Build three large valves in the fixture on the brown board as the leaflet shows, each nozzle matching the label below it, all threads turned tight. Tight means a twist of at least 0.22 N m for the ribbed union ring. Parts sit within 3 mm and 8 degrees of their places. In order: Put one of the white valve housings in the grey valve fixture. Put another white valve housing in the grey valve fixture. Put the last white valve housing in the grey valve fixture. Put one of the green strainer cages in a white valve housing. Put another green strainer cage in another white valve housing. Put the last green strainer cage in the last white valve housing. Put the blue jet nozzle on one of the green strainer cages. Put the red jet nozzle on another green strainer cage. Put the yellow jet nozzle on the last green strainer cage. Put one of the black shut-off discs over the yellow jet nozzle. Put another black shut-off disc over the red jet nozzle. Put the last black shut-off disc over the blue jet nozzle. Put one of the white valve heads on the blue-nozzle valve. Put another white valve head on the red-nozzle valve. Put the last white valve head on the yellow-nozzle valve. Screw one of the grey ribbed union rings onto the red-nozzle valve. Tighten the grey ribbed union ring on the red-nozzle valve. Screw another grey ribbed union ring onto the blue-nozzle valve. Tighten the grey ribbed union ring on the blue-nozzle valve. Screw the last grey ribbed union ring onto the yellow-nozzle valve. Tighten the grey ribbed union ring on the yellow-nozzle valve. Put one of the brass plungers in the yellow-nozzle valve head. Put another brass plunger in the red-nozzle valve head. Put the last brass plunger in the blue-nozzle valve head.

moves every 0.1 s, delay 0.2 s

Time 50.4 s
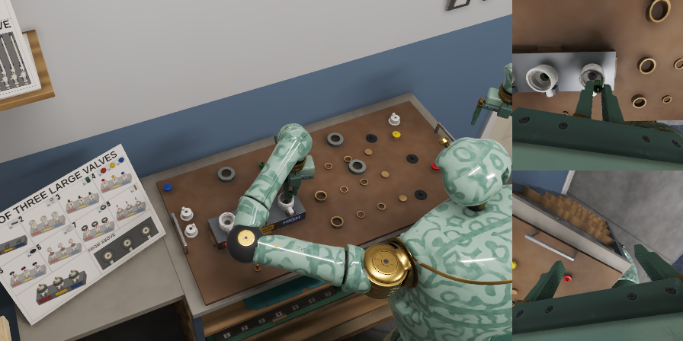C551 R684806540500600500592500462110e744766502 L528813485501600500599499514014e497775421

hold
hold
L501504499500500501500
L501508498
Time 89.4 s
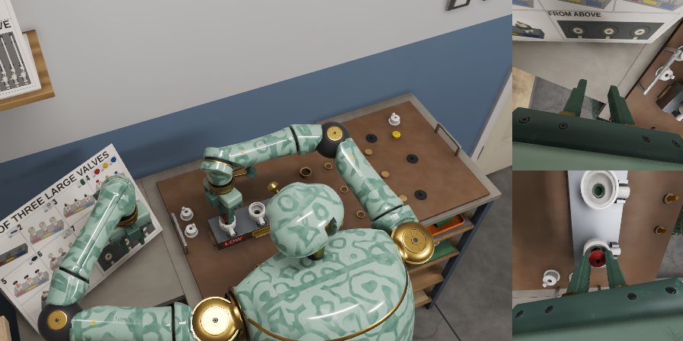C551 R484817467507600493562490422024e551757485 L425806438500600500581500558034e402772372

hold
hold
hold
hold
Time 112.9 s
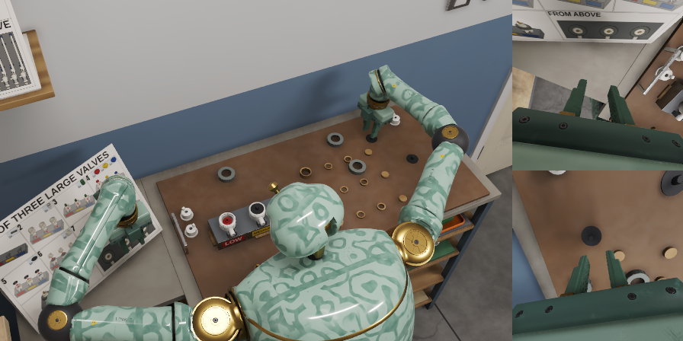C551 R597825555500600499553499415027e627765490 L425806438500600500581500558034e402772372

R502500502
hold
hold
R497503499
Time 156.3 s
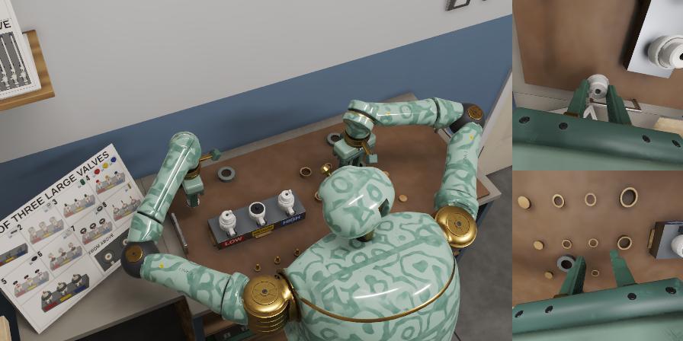C551 R570807500500600500417500444039e641761505 L461815481500600500527500404028e436782416

L540488494499541500500e508485514
L541490495499541500500e509489516
L541494495500541500500e510493517
L541498495500541500500e512497519
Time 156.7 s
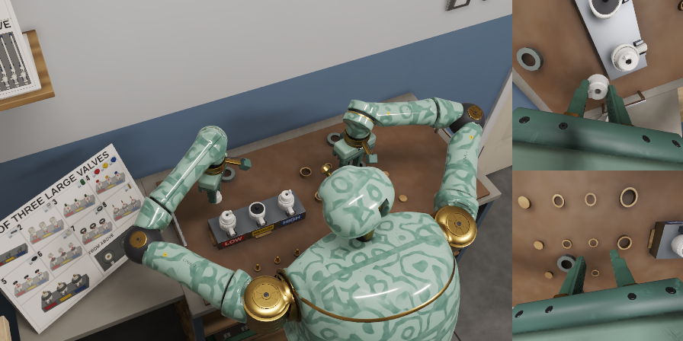C551 R570806500500600500417500444039e641761505 L478808479499600500466500406028e438775421

L541501494500540499500e514502521
L537506495500536499500e513504519
L530510496500531500500e511508516
L519511497500523500500
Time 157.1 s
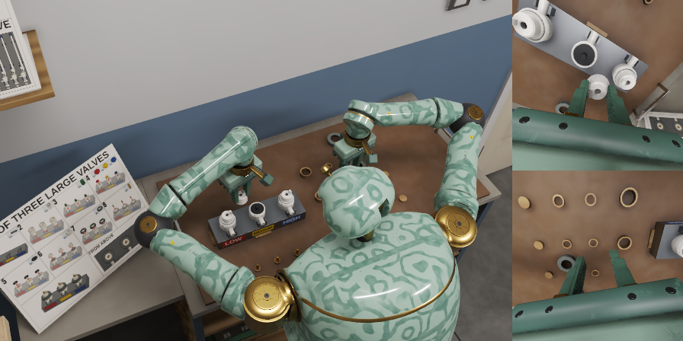C551 R570806500500600500417500444039e641760505 L496807476499600500418500443028e444773430

L510510498500515500500
L504505499500507500500
hold
hold
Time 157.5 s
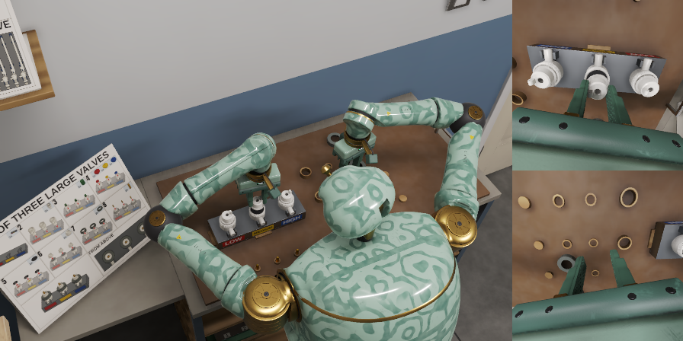C551 R570807500500600500417500444039e641760505 L505812475500600500403500476028e448777435

hold
L499503500500500500500
L499506500
L499507500
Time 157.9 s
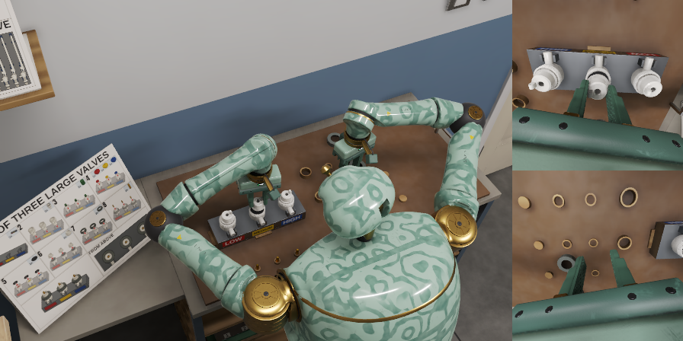C551 R570807500500600500417500444039e641760505 L505812475500600500402500478028e448777435

L500506500
L500505500
L500504499
L500503499
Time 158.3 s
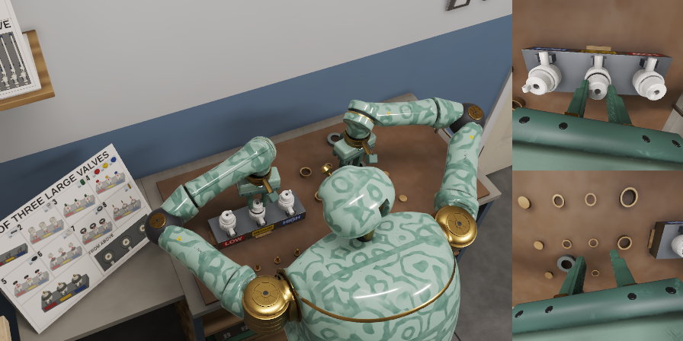C551 R570807500500600500417500444039e641760505 L505815475500600500402500478028e448780435

L500502499
hold
hold
L500501500500500500510
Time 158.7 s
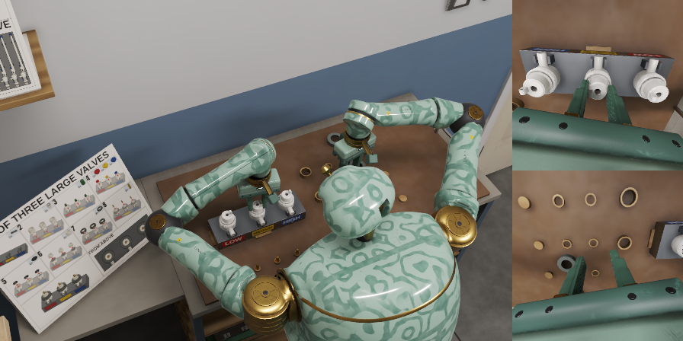C551 R570807500500600500417500444039e641760505 L505816475500600500402500478028e447781435

hold
hold
hold
hold
hold
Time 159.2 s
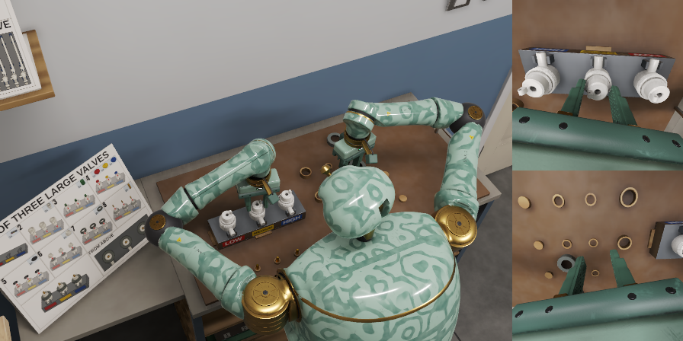C551 R570807500500600500417500444039e641761505 L505817475500600500402500478038e447782435

L501489499
L500478499500499500500
L499470501500491500500
L498468504500480499500
L494472512500470499500
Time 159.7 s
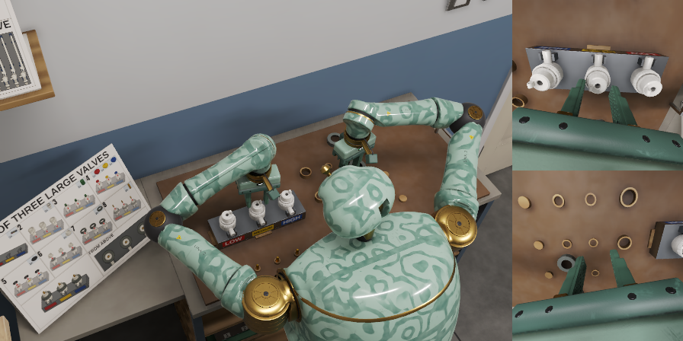C551 R570807500500600500417500444039e641760505 L505811475500600500403500476038e447777435

L490481519500463500531
L487492524500460500500e505486502
L486501526500460500500
L486509527500459500500
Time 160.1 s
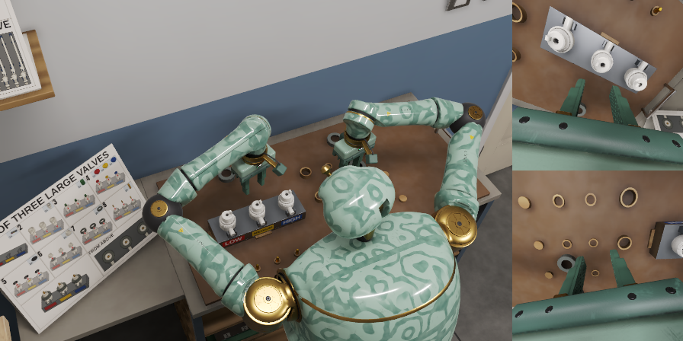C551 R570807500500600500417500444039e641760505 L502801480500600500420500440040e449764434

L487512526501460500500
L488515524501460500500
L488517523500460500500
L488518523500460500500
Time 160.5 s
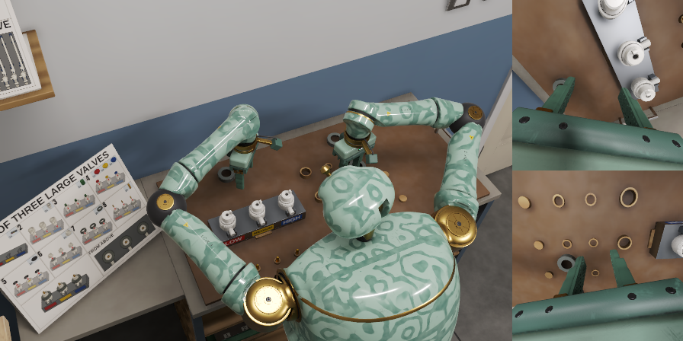C551 R570806500500600500417500444039e641761505 L495805494500600500477500403069e451762436

L488518523501460500500
L488519522501460500500
L489520522500460500500
L489520522500460500500
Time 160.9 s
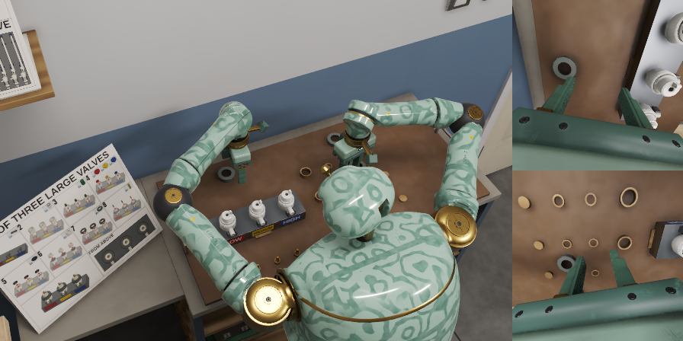C551 R570807500500600500417500444039e641761505 L490813504500600500537500407069e455763440

L489520522501460500500
L490519519501464500500
L492516516500469500500
L495512512500478500500
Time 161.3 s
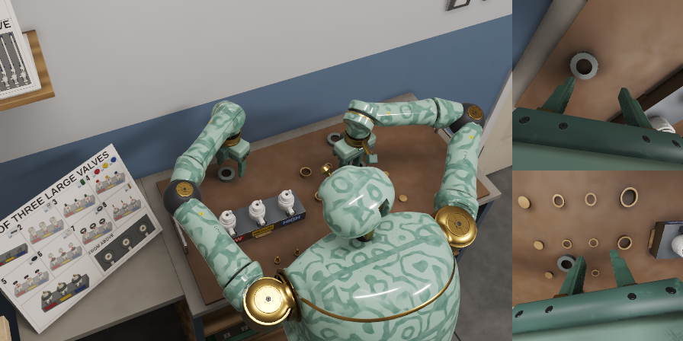C551 R570807500500600500417500444039e641761505 L485821514500600500583499445069e459765444

L497508508501486501500
R500499499 L498503503501493501500
L500500500500498500500
hold
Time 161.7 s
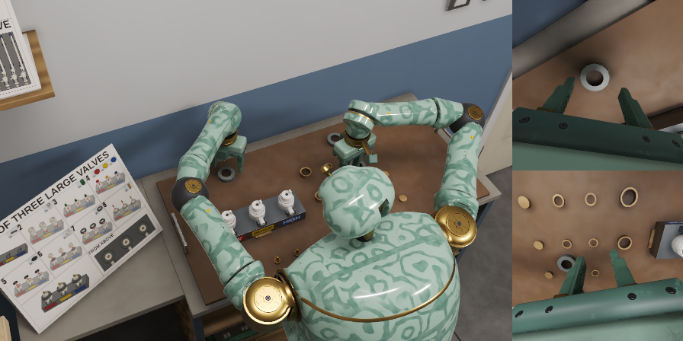C551 R570807500500600500417500444039e641761505 L482826519500600500596500472069e463767448

hold
L499504501
L497508502
L498512501
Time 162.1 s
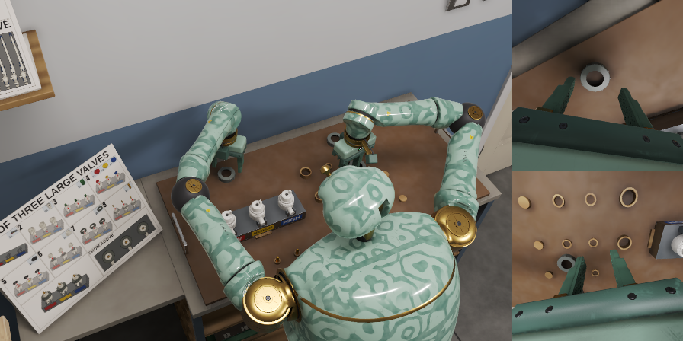C551 R570806500500600500417500444039e641761505 L482826519500600500596500473069e464767448

L499515500
L500515499501500500500
L500512499
L500508500
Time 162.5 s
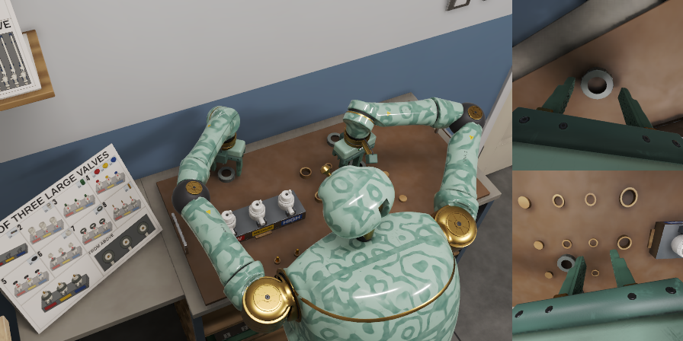C551 R570806500500600500417500444039e641761505 L481832519500600500596500473069e464770449

L500505500
hold
hold
hold
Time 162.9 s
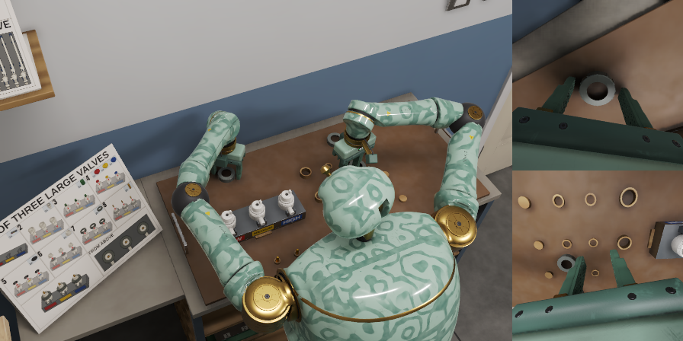C551 R570806500500600500417500444039e641761505 L481836519500600500596500473069e463773449

L501499499500500500460
L501500499500500500460
L500500499500500500460
L500499500500500500490
L500499500500500500490
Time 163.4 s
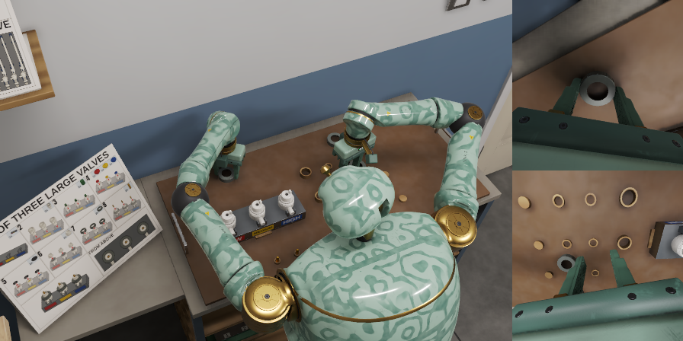C551 R570806500500600500417500444039e641761505 L482836519500600500596500473051e463773449

L500499499500500500490
hold
hold
hold
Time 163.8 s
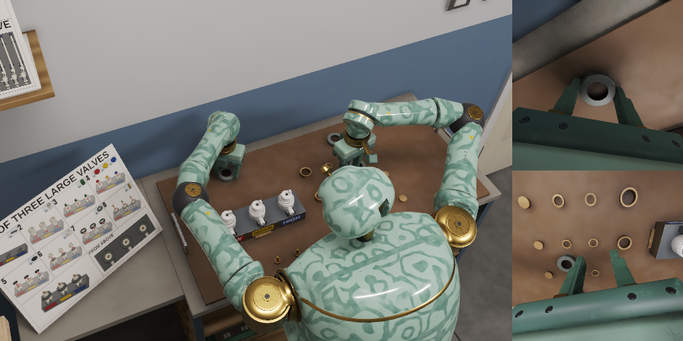C551 R570806500500600500417500444039e641761505 L482836519500600500596500473051e463773449

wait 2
L501490496
L501481490
L502472478
L502468467
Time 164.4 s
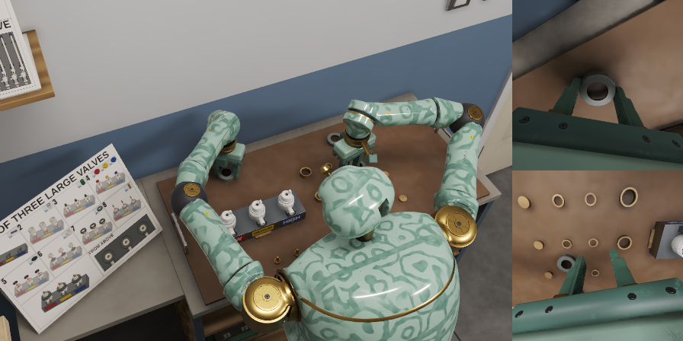C551 R570807500500600500417500444039e641761505 L482833518500600500596500473051e462772448

L502467459
L503468455
L504470453
L503472452e483476466
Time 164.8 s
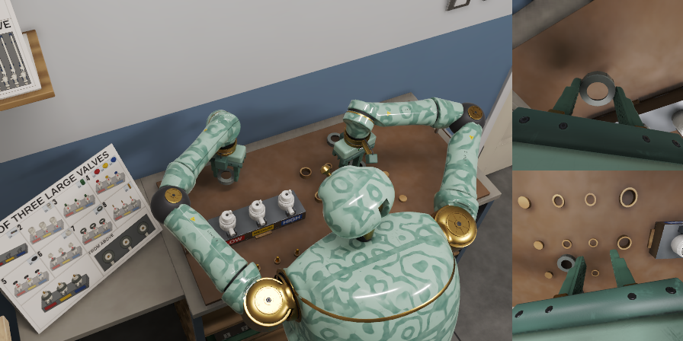C551 R570806500500600500417500444039e641761505 L482820504500600501596500473051e453762438

L503475450
L504479449499500500500
L503487453
L502494459
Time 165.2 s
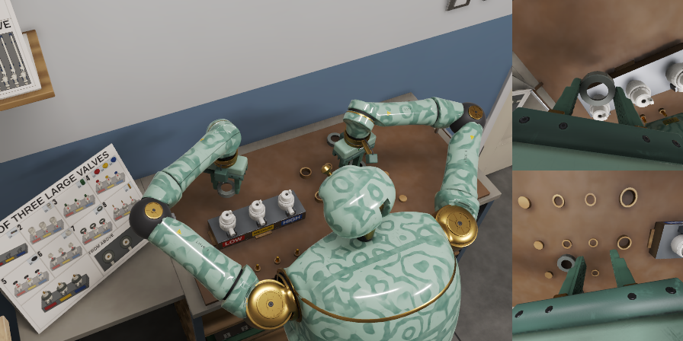C551 R570806500500600500417500444039e641760505 L484808483500600501596500473051e445753423

L502502471
L502507482
L501505492
hold
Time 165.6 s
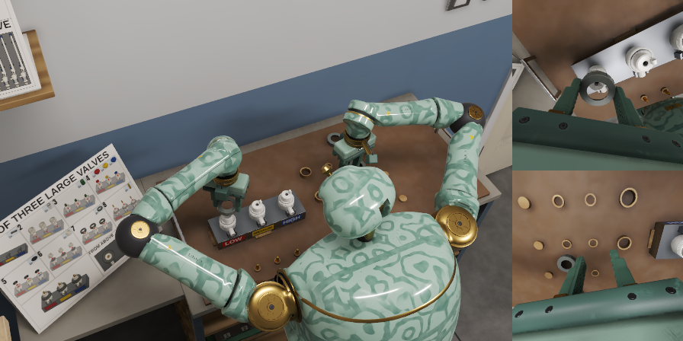C551 R570806500500600500417500444039e641760505 L484807468500600501596500473051e440751410

hold
L499504500
L498509500
L498511500
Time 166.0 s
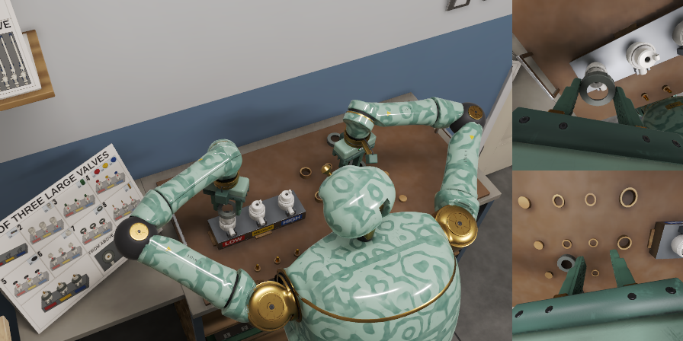C551 R570806500500600500417500444039e641760505 L484808467500600500596500473051e439751409

L499510500
L500509500
L501509499
L501509499
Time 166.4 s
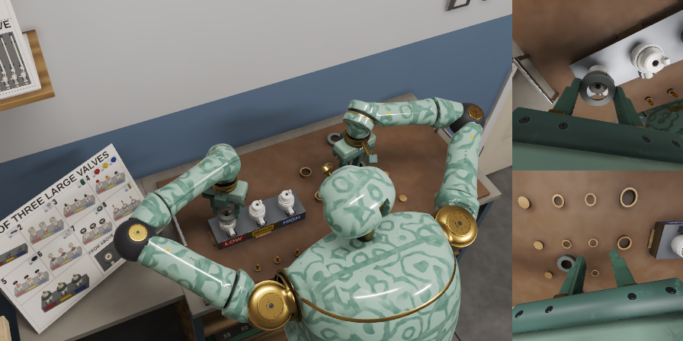C551 R570806500500600500417500444039e641760505 L484813467500600500596500473051e438754410

L500508500
L500506500
L500504499
L500503499
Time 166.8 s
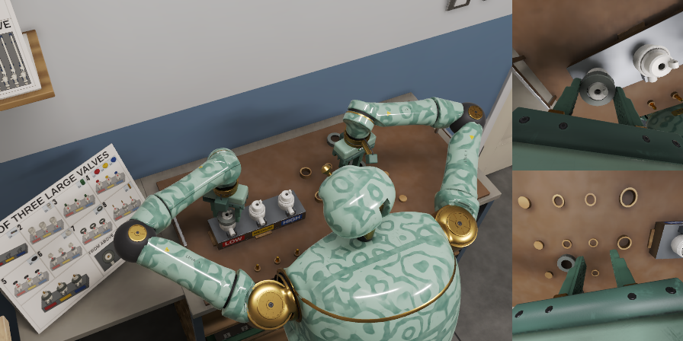C551 R570806500500600500417500444039e641760505 L484817467500600500596500473051e438756410

L500502500
L500502500
hold
hold
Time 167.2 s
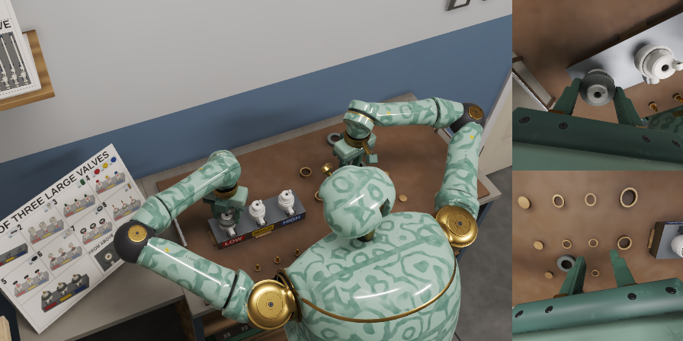C551 R570806500500600500417500444039e641760505 L484818467500600500596500473051e437757410

L500499500500508501500
L500499500500519501500
L500500500500532501500
L499500499500544500500
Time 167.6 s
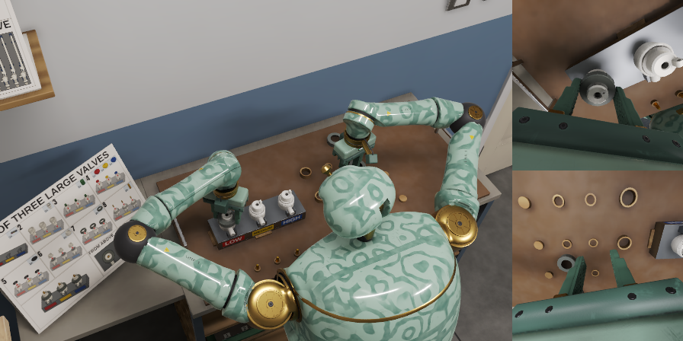C551 R570806500500600500417500444039e641760505 L484818467500600500594500465051e437757411

L499500499501549500500
L499500500501550501500
L499500500500550501500
L499499500500550501500
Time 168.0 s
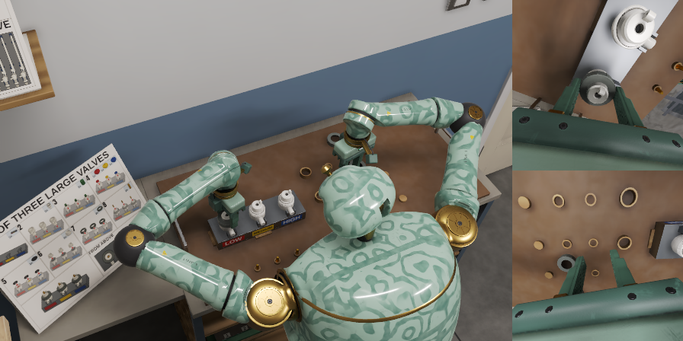C551 R570806500500600500417500444039e641760505 L484819467501600500553500415051e436762411

L499499500501550501500
L499500500501550501500
L499500500501549501500
L499500500500550501500
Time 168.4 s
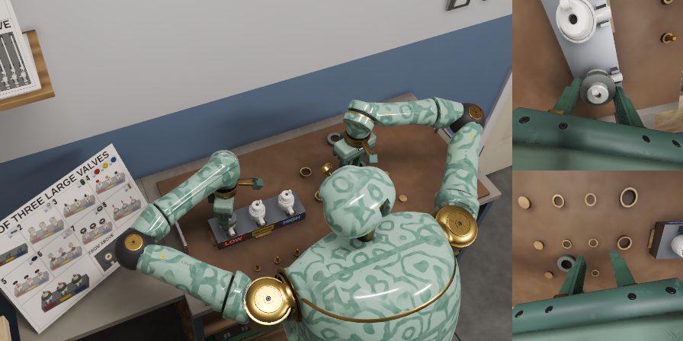C551 R570806500500600500417500444039e641760505 L484818467500600500480500402051e435768412

L499500500500550500500
L500500500500550500500
L500499500501550501500
L500499500501550501500
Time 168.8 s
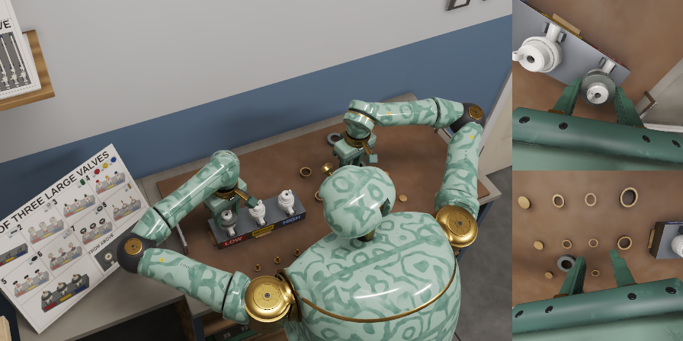C551 R570806500500600500417500444039e641760505 L484819467501600499418500442051e435774413

L499500500500550500500
L499500500500550500500
L499500500500550501500
L499500500500550501500
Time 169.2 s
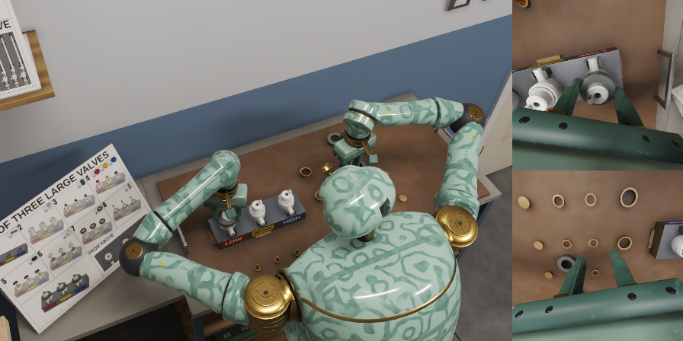C551 R570806500500600500417500444039e641760505 L484818467501600500401501514051e435780415

L499500500500549501500e500503502
L499500500501547501500
L499500500501537501500
L498500500500525502500
